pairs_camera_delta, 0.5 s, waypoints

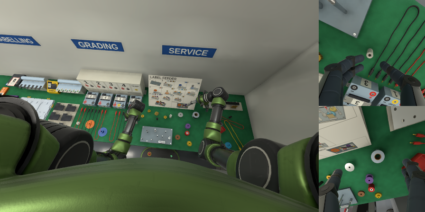R 304 8 923, 0 42 91, 96 25 -12, 126, tips 0 -75 146, 12 74 147, -12 74 147. L -207 113 948, 0 42 91, -96 24 -11, 34, tips 0 26 146, 12 -25 147, -12 -25 147. Base. Camera 999, 0 -42 -91

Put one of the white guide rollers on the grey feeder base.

R: position x=-4 y=+1 z=-3 rotation rx=+0.2 ry=+0.2 rz=-0.1 index index_x=+0 index_y=+0 index_z=+0 | L: position x=-4 y=+2 z=-1 rotation rx=+0.2 ry=+0.2 rz=-0.1 grip=+1 thumb thumb_x=+0 thumb_y=+0 thumb_z=+0 index index_x=+0 index_y=+0 index_z=+0 middle middle_x=+0 middle_y=+0 middle_z=+0 | base forward=-1 left=+0 turn_left=+0.0
